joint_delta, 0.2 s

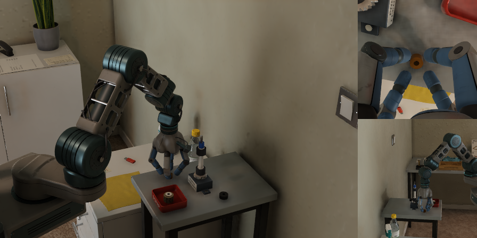R joints 67 -78 37 105 0 38 -119, 507 -80 30, 0 0 -100, -63 77 0, 34, tips 0 -26 158, 26 0 157, 0 27 157, -27 0 158. Torso joints 554. Base. Camera -509 -1151 1028, 62 63 -47, 71 -70 1

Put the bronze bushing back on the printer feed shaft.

R511487520489500490501501t500500500i500500500m500500500r500500500 B500500500
